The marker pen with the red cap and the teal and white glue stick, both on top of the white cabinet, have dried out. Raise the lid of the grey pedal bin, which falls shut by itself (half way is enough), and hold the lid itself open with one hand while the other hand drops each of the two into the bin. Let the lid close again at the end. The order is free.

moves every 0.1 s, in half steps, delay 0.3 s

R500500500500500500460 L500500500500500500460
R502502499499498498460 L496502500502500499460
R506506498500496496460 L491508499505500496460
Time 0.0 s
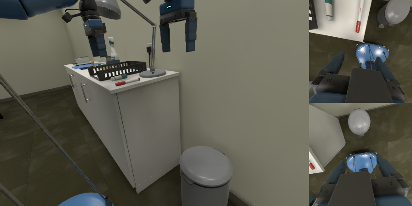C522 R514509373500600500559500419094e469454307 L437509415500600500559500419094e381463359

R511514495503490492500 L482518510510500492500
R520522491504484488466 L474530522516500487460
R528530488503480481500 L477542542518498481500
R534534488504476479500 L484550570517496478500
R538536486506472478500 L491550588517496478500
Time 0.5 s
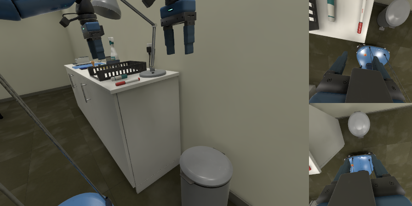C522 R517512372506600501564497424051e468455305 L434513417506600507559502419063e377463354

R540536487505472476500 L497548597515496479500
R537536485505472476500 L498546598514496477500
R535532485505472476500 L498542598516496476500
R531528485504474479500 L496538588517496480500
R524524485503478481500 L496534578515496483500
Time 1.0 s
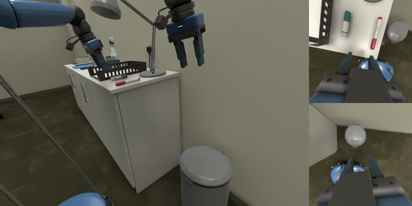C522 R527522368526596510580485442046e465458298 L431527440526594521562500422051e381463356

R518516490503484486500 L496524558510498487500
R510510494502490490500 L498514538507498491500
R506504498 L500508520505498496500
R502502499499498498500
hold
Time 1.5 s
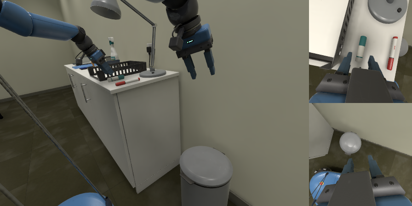C522 R533528365537591519586473457046e462460293 L430535458539586532564500423051e385463366

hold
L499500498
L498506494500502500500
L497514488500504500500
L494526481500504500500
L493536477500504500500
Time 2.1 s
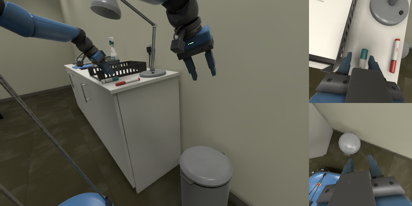C522 R533528365538591519586473458046e462460293 L430536459539586533564500423051e385463366

L495534483
L496522491
L498510496
hold
hold
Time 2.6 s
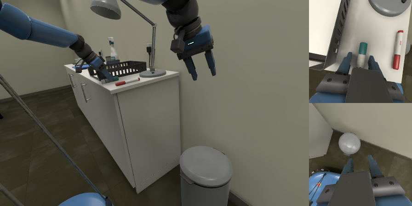C522 R533528365538591519586473458046e462460293 L429543455540586532562500421051e385463365

L500500500500502500460
L500500500500502500460
L500498500500500500460
L500498500500498500460
L500500500500500500466
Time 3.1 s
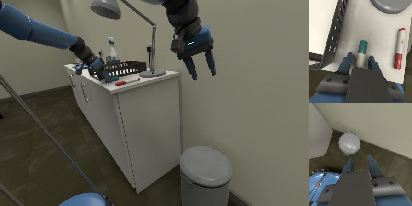C522 R533528365538591519586473458046e462460293 L429544454541586532561500421051e385463365

hold
L500498500
L497488499
L497476499
L497472497
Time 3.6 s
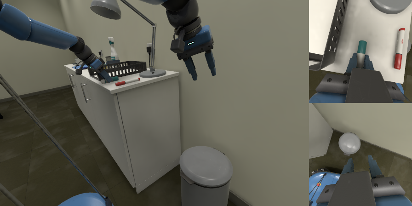C522 R533528365538591519586473458046e462460293 L429544454540586532561500421023e385463365

L497472499
L499482498
hold
hold
hold
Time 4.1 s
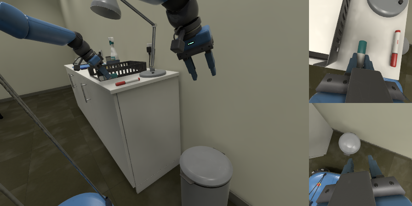C522 R533528365538591519586473458046e462460293 L428538454540586532561500421023e384463362

R503502497501498497500 L509496496
R507504495502494495500 L521492489502502499500
R512508493502488488500 L542488476503506501500
R515514489502482484500 L561486466503508501500
R519518488505478481500 L577490457502510499500
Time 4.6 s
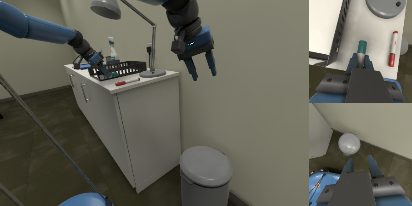C522 R534529365539590520587471459046e461460292 L431537453541586532561501421023e384463361

R521518487506474478500 L587492448500512500500
R515518485503474477500 L589496443500514500500
R509516485503474475500 L590498441500514500500
R504516488504474472500 L590500441502514499500
R498514490504474474500 L589500443502512499500
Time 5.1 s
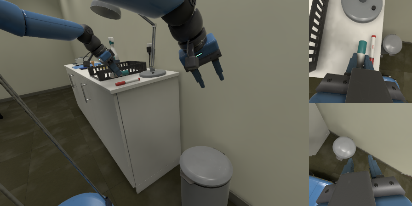C522 R539533362550580532587456477046e458462286 L452535440543586529553503415023e383463360

R492512490503474475500 L589498443504512498500
R487510490502476473500 L590496441503512497500
R481508495504476472500 L590494441503512497500
R473508498504476472500 L588494441505512496500
R470504500502476473500 L578494448505512496500
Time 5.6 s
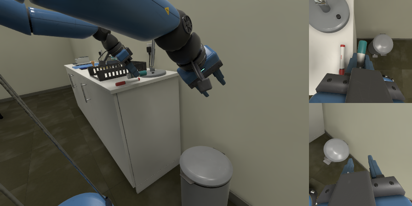C522 R538537359558566548576435496046e453463280 L477535424546585526543505410023e387463364

R463504500502476473500 L564496456504508498500
R458502504503476471500 L546496470502506499500
R454500504503478471500 L527496482
R451496508501478471500 L511498491
R448496506501480471500
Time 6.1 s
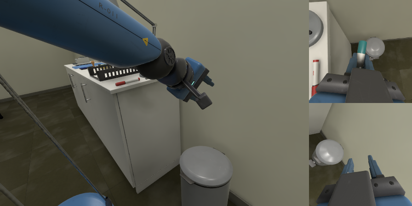C522 R529539359561548563555417510046e448463275 L496534411550583525535508406023e396462367

R453496507502484473500
R459496506501486478500
R472496505500488485500
R484498503501494491500
R492498501500498496500
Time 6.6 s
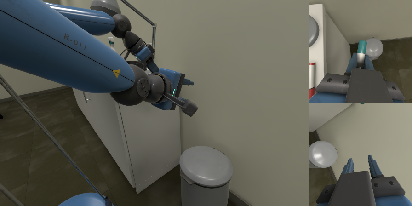C522 R516538360559532574530406517046e445463272 L498534410551583525534507406023e397462367

hold
hold
hold
R500502500 L500502500
R500508500e501510502 L500508500e500510500
R500516500e500518500 L500514500e500518500
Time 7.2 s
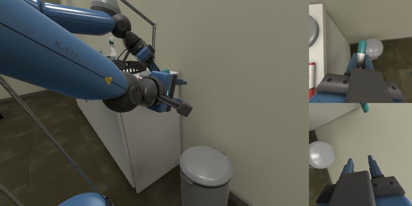C522 R514537361559530575526405518046e445463271 L498534410551583525534507406023e397462367

R500522500e499524498 L500522500e500526500
R500528500e500530500 L500528500e500530500
R500534500e500536500 L500534500e500536500
R500538500e501540502 L500538500e500540500
R500544500e503540503 L500544500e500540500
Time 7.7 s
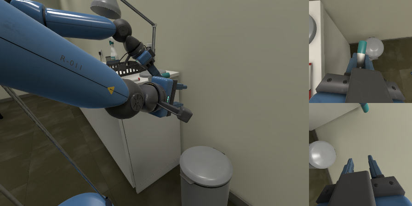C522 R514543361559530575526405517046e445468272 L498539410551583525534507406023e397467367

R500550500e506540510 L500550500e503540501
R500548500e505540507 L500546500e503540501
R500540500e500540500 L500538500e500540500
R500538500e500540500 L498538501e500540500
R497540499e501540502 L497540499e500540500
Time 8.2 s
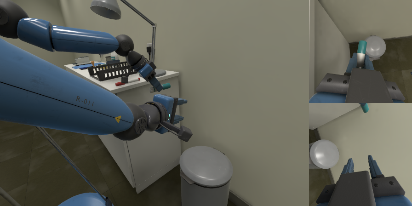C522 R514555361559530575526405517046e446480273 L498552410551583525534507406023e398478367

R498538501e499540498 L499536498e500540500
R500536500e499540498 L500538500e500540500
R500536500e499540498 L500538500e500540500
R500540500e500540500 L500538500e500540500
R500542500e501540502 L500540500e500540500
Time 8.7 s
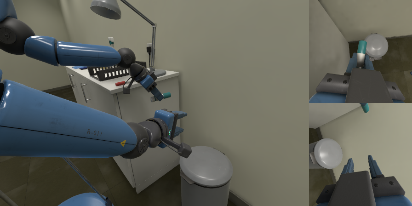C522 R514566361559530575526405517046e446491273 L498563410550583525534507406023e397489367

R500540500e500540500 L500540500e500540500
R500538500e499540498 L500538500e500540500
R500536500e499540498 L500536500e499540498
R500538500e499540498 L500536500e500540500
R499542498e501540502 L500542500e500540500
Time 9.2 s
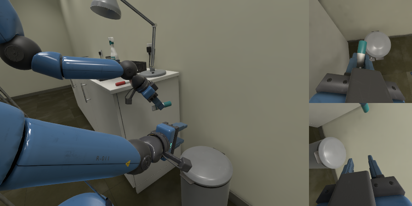C522 R514578361559530575526405517046e446502273 L498574410551583525534507406023e397501367

R499542498e501540502 L500542500e500540500
R500538500e500540500 L500538500e500540500
R501536502e499540498 L499536498e497540499
R500538500e499540498 L499538498e497540499
R499542498e501540502 L500542500e500540500
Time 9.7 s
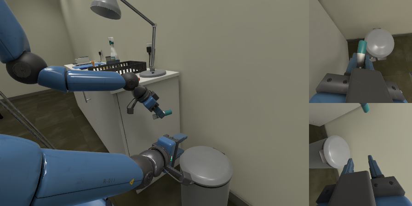C522 R514589361559530575526405517046e446513273 L498585410551583525534507406023e398512367

R500540500e501540502 L500540500e500540500
R500538500e499540498 L500538500e500540500
R500540500e500540500 L500540500e500540500
R500540500e500540500 L500538500e500540500
R500538500e500540500 L498538501e500540500
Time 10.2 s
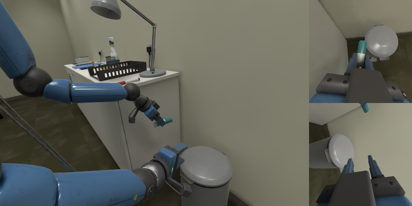C522 R514600361559530575526405517046e446524273 L498596410551583525534507406023e397523367

R500536500e499540498 L498538501e499540498
R500538500e499540498 L500538500e500540500
R500540500e500540500 L500538500e500540500
R500542500e501540502 L500540500e500540500
R500540500e500540500 L500540500e500540500
